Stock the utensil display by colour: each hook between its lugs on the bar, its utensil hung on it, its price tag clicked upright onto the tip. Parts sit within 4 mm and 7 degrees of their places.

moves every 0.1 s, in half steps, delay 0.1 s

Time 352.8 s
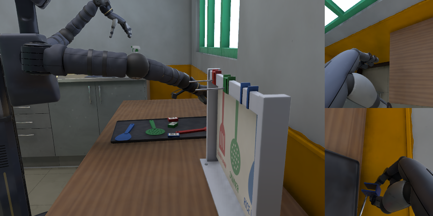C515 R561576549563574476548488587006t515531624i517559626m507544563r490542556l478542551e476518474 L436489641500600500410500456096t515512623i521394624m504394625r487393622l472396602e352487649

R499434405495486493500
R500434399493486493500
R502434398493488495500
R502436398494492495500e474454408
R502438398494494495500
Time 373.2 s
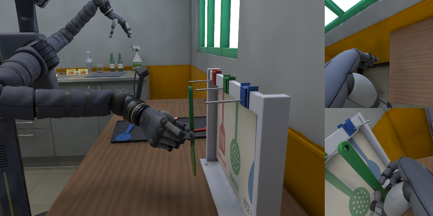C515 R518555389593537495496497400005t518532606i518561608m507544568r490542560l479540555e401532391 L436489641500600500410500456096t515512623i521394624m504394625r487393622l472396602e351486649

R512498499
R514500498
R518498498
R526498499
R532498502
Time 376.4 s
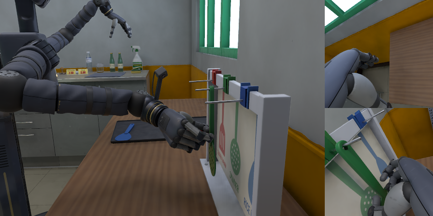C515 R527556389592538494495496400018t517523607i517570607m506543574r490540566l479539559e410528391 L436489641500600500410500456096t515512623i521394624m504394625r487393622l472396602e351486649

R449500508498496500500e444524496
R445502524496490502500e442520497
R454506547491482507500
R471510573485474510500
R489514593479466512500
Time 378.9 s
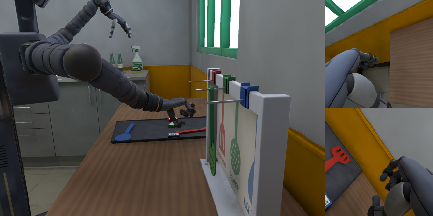C515 R524578490562578495568449553018t517523607i517570607m506543574r490540566l479539559e452513412 L436489641500600500410500456096t515512623i521394624m504394625r487393622l472396602e351486649

R516516550466456494500e527488527
R517516546468454494500e525486525
R519514544470454495500e521488527
R519514542472454497500e521486527
R519514541472454499500e523482529
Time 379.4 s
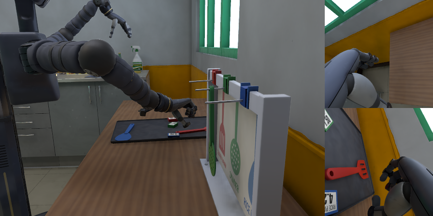C515 R530582502567574500535468588018t517523607i517570607m506543574r490540566l479539559e458510419 L436489641500600500410500455096t515512623i521394624m504394625r487393622l472396602e351486649

R522512539474452501500e526480537
R524512537475450503500
R524512533475452507500
R524510533477452509500
R523508531479456512500
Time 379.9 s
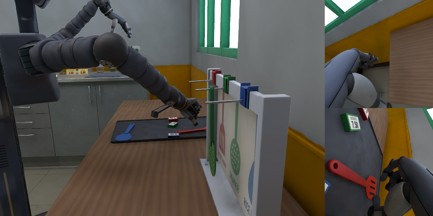C515 R536585511562578510497489599018t517523607i517570607m506543574r490540566l479539559e466506431 L436489641500600500410500456096t515512623i521394624m504394625r487393622l472396602e351486649

R519508524481460512500
R516506520485470508500
R511504513491480507500
R503502506495490506500
R502500502498496502500
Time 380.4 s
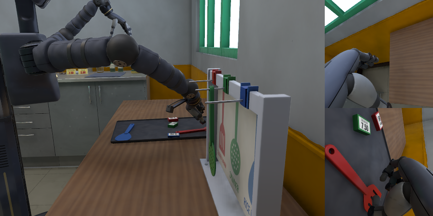C515 R539587516552584515473500596018t517523607i517570607m506543574r490540566l479539559e470507441 L436489641500600500410500456096t515512623i521394624m504394625r487393622l472396602e351486649

hold
hold
hold
R500504498
R500510498
R498520498
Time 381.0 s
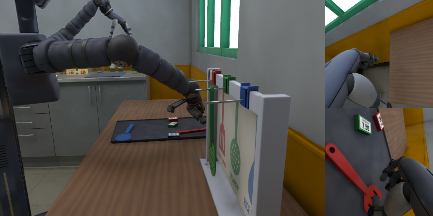C515 R539588516552584515473500596018t517523607i517570607m506543574r490540566l479539559e471508441 L436489641500600500410500456096t515512623i521394624m504394625r487393622l472396602e351486649

R498530500
R500534500
R500532498
R500526498
R498520500
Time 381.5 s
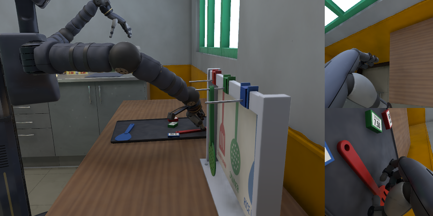C515 R539596516552584515473500596018t517523607i517570607m506543574r490540566l479539559e471514442 L436489641500600500410500456096t515512623i521394624m504394625r487393622l472396602e351486649

R500514500
R500508500
hold
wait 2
Rt500505500i500495500
hold
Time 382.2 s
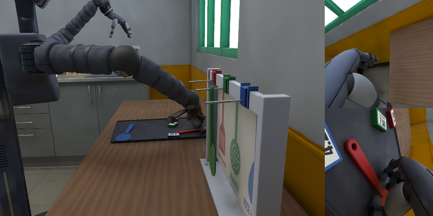C515 R539597516552584515473500596016t517524606i517569607m506543574r490540566l479539559e471515443 L436489641500600500410500456096t515512623i521394624m504394625r487393622l472396602e351486649

hold
Rt501502500i501496501
Ri501496501
Rt500502500i500495500
Rt500503500i500495500
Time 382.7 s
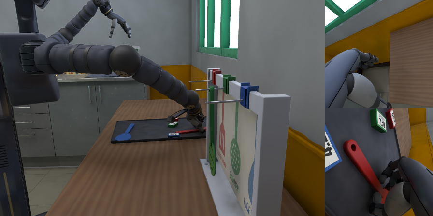C515 R539597516552584515473500596008t518529606i518562608m507543574r490540566l479539559e471515443 L436489641500600500410500456096t515512623i521394624m504394625r487393622l472396602e351486649

Rt500503500i500495500
Rt500501500i500500501
Rt500501499i500498499m500500499r500500499
Rt501504497i501495497m500500497r500500497l501501498
Rt501507496i501493496
Rt501506497m500500497r500500497l501500497
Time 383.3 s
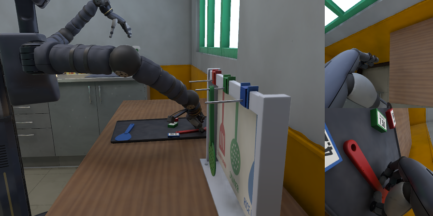C515 R539597516552584515473500596005t518532606i518560607m507543572r490540564l479540558e471515443 L436489641500600500410500456096t515512623i521394624m504394625r487393622l472396602e351486649

Rt500507498i501492497m500500497r500500497l500500498
Rm500500497r500500497l500500498
Rm500500497r500500497l500500498
Rm500500497r500501497l501501498
R502502498t500505498i501493497m500500497l501501498
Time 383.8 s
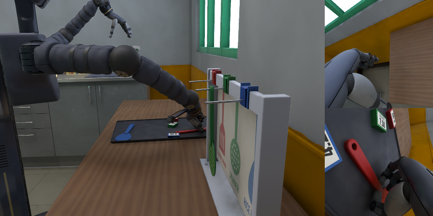C515 R539597516552584515473500596004t518532606i518560608m507543567r490540559l479540554e471515443 L436489641500600500410500456096t515512623i521394624m504394625r487393622l472396602e351486649

R502498498t500504498i501494497m500500497r500501498l500501498
R502490498t500503498i501495498r500501498l500500498
R500476500t500502499i501496498m500501498l500501499
R498460500502504500500t500500499i501497499m500501500r500501500
R494446497506510499500m500500502r500500502l500500502
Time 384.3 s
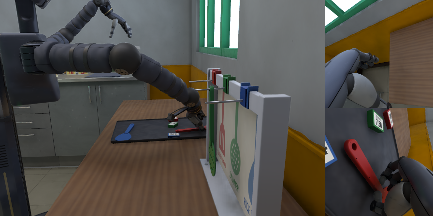C515 R539591516553584515475499597005t518532606i518560608m507544564r490542557l479541552e471511441 L436489641500600500410500456096t515512623i521394624m504394625r487393622l472396602e351486649

R489444493512518499500m500500503
R481446488518528500500m500500503r500500502
R478450483524536503500
R476454481528542503500
R476458477528544503500
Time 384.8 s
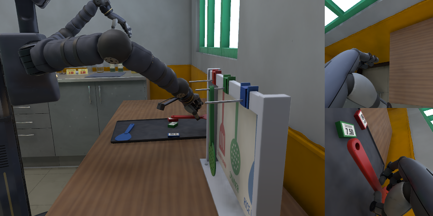C515 R534579512556582514502481598005t518532606i519560608m507544567r490542560l478541554e464503429 L436489641500600500410500456096t515512623i521394624m504394625r487393622l472396602e351486649

R477460475528544503500
R477462475530542503500
R477464473532542506500t500501500m500500501r500500501l501499501e462522445
R479464469532542506500e460534445
R482468466529542507500e461538451
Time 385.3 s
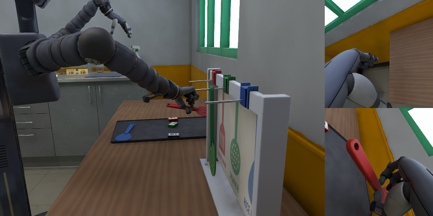C515 R528568505558580514540457581005t518532607i519560608m507544568r490542560l479540555e455505416 L436489641500600500410500456096t515512623i521394624m504394625r487393622l472396602e351486649

R482470464531542508500
R482474464531540508500
R482474462533540508500
R485474458533540508500
R485478456533538508500
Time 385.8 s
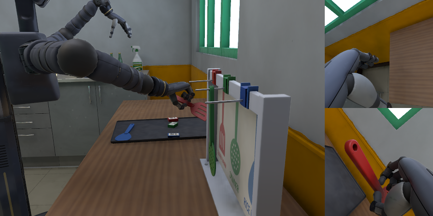C515 R523561495557580517568442544005t518532607i519560608m507544568r490542561l479540555e446511407 L436489641500600500410500456096t515512623i521394624m504394625r487393622l472396602e351486650

R485480454533538508500
R485484452535538508500
R488486448536538506500
R488486446538536506500
R489490442538536506500
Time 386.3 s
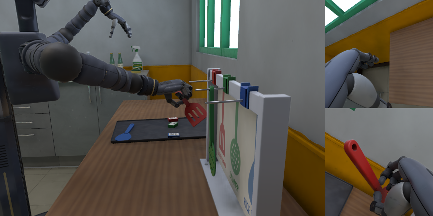C515 R520557481559577523580440497005t518532607i519560608m507544568r490542561l479540555e438513401 L436489641500600500410500456096t515512623i521394624m504394625r487393622l472396602e351486650

R489492440538536504500
R491494439536536504500
R491496439536536502500
R491498435538538502500e467508486
R492502433538538500500e465512486
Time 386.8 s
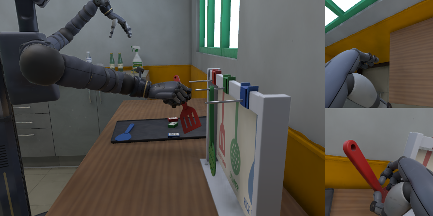C515 R517555465565570528573452451005t518532607i519560608m507544568r490542561l479540555e429514396 L436489641500600500410500456096t515512623i521394624m504394625r487393622l472396602e351486649

R492502431536538498500
R492502431534538498500
R492504429534538498500
R494504427535540496500
R494504427533542496500
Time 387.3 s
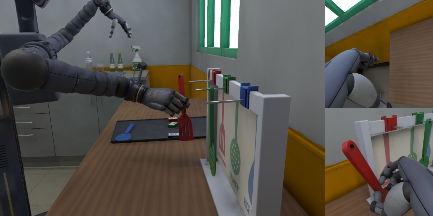C515 R516555443578558523544476414005t518532607i519560608m507544568r490542561l479540555e421516393 L436489641500600500410500456096t515512623i521394624m504394625r487393622l472396602e351486649

R494504427531542495500
R494504427527544495500
R494502431525542497500e492510499
R495500441521538496500
R495498453516530498500
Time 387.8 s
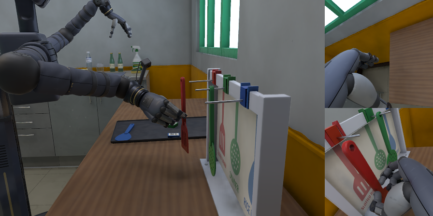C515 R515556426585552507511495401005t518532607i519560608m507544568r490542561l479540555e418518392 L436489641500600500410500456096t515512623i521394624m504394625r487393622l472396602e351486649

R497500470510520499500
R498500484504512500500
hold
R500498500
R500498500500500500500
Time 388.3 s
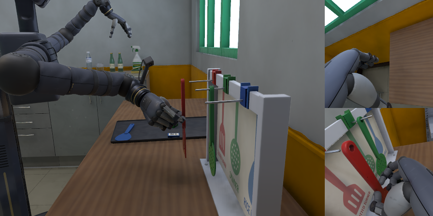C515 R514556422586552501501500400005t518532607i519560608m507544568r490542561l479540555e418518392 L436489641500600500410500456096t515512623i521394624m504394625r487393622l472396602e351486649

hold
R502500500
R504500502500502498500
R510500503
R514500504500502498500e513508506
R516500502500504498500e515510506
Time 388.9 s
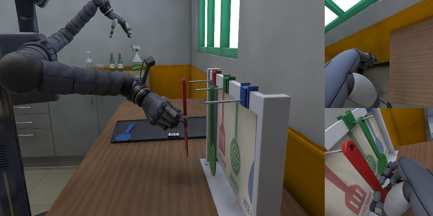C515 R516556422586551500500500400005t518532607i519560608m507544568r490542561l479540555e421518393 L436489641500600500410500456096t515512623i521394624m504394625r487393622l472396602e351486649

R518496500
R520498500
R522500501
R526500501
R532498502e521498510
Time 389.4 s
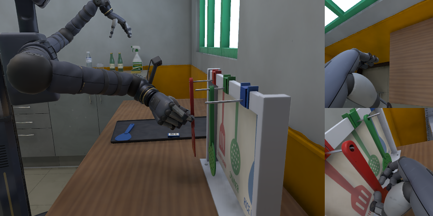C515 R522555422587550498498500400005t518532607i519560608m507544568r490542561l479540555e426517395 L436489641500600500410500456096t515512623i521394624m504394625r487393622l472396602e351486649

R532498502e521500510
R528498499e517500510
R518502498e511500505
R508504501e506502505
R502506500e500504500
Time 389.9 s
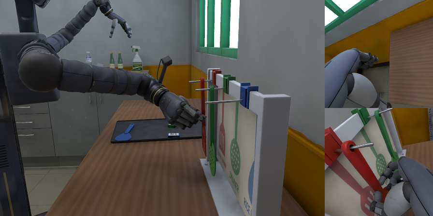C515 R528556422587550499498500400005t518532607i519560608m507544568r490542561l479540555e430517397 L436489641500600500410500456096t515512623i521394624m504394625r487393622l472396602e351486649

R500502500e498504500
R498504500
hold
hold
hold
Ri500498499
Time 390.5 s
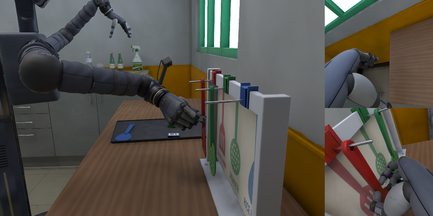C515 R528556422587550499498500400006t518531607i518561608m507544568r490542561l479540555e430518397 L436489641500600500410500456096t515512623i521394624m504394625r487393622l472396602e351486649

Rt499500500i500499500
Rt500498500i500502500
Rt500496501i500503500
Rt500496501i500504500
Rt499493500i499508500m500500502r500500501l500500501
Rt499495500m500500504r500500502l500500502
Rt499498499m500500504l500499504
Rm500500503r499500502l500499503
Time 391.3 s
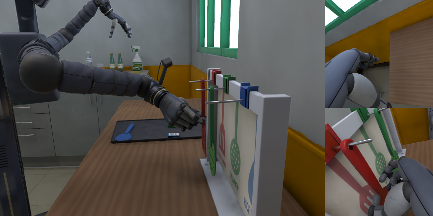C515 R528557422587550499498500400018t517523607i518569608m507544571r490542562l479540556e430518397 L436489641500600500410500456096t515512623i521394624m504394625r487393622l472396602e351486649

Rm500500502r499500502l500500502
Ri499500500l500500501
Rr500500502
Rr500499501
hold
R498500500r500499501
R494500499
R482500500
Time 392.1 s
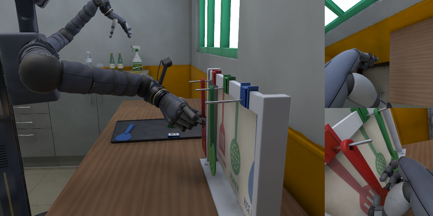C515 R528556422587550498498500400018t517524606i517570608m507544574r490540566l478539559e429518396 L436489641500600500410500456096t515512623i521394624m504394625r487393622l472396602e351486649

R468500500e471514487
R454500501500498502500e463514486
R443500507498496504500e459512485
R444500518495492509500e461508485
R450504530490484515500
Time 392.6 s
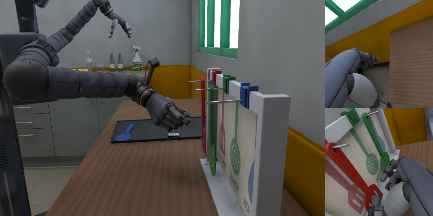C515 R515557424585553500502498400018t517524606i517570608m507544574r490540566l478539559e420522393 L436489641500600500410500456096t515512623i521394624m504394625r487393622l472396602e351486649

R461508544485478522500
R470508555483472528500
R477510564480470534500
R476514570478470534500
R473516573478470534500
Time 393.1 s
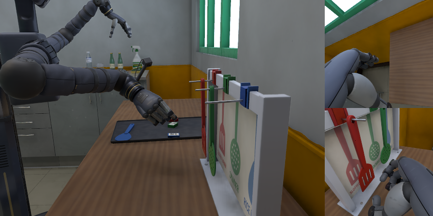C515 R506560439567574509528486405018t517524606i517570608m507544574r490540566l478539559e423519394 L436489641500600500410500456096t515512623i521394624m504394625r487393622l472396602e351486649

R471516575478470534500
R469518577476470533500
R469522579476470533500
R467524581476470531500
R462524582474470531500e582476558
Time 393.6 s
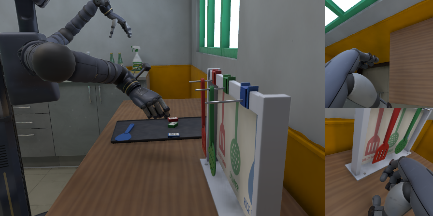C515 R496566460539592505558480421018t517524606i517570608m507544574r490540566l478539559e441510403 L436489641500600500410500456096t515512623i521394624m504394625r487393622l472396602e351486649

R458526586474470531500e585480570
R456530587474470531500e587476585
R453530589474468529500e585474602
R449532591472468529500e581478614
R443532592473468527500e574486627
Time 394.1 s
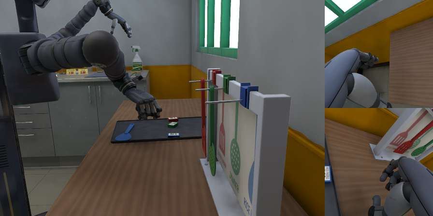C515 R483575483513598488583482447018t517524606i517570608m507544574r490540566l478539559e464504427 L436489641500600500410500456096t515512623i521394624m504394625r487393622l472396602e351486649

R439534594475468527500e561498634
R437536591475466525500e549506634
R433536591475464523500e536506643
R434532583479468522500e520496641
R440528570484472518500e509498614
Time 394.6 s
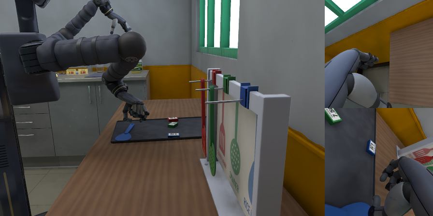C515 R465584506499594466597494478018t517524606i517570608m507544574r490540566l478539559e476504465 L436489641500600500410500456096t515512623i521394624m504394625r487393622l472396602e351486649

R454520553488478515500e500502585
R468514535493484509500e498504556
R482508518495492506500e498498532
hold
hold
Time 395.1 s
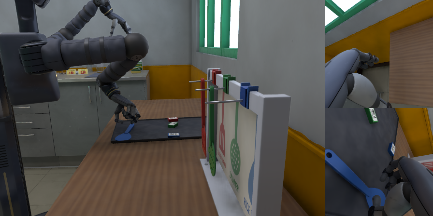C515 R457587514496591459600500490018t517524606i517570608m507544574r490540566l478539559e475505479 L436489641500600500410500456096t515512623i521394624m504394625r487393622l472396602e351486649

hold
R500504500
R500510500
R500520500
R500528500
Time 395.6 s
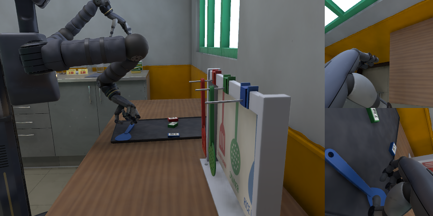C515 R457589514496591459600500490018t517524606i517570608m507544574r490540566l478539559e475506480 L436489641500600500410500456096t515512623i521394624m504394625r487393622l472396602e351486649

R500534500
R500534498
R502526498
R500520500
R500512500
